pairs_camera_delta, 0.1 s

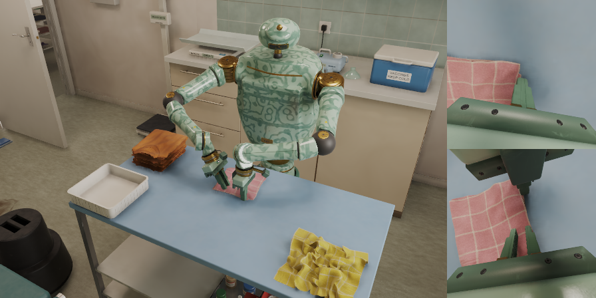R 8 149 1621, 45 86 24, -49 46 -74, 17. L 81 193 1567, 1 85 53, -48 46 -74, 0. Base. Camera 1001, -2 -85 -52

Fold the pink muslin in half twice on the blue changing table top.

R: position x=-1 y=+3 z=+1 rotation rx=-0.2 ry=+0.2 rz=+0.1 | L: position x=+0 y=+3 z=+2 rotation rx=+0.0 ry=+0.1 rz=-0.1 | base forward=+0 left=+0 turn_left=+0.0
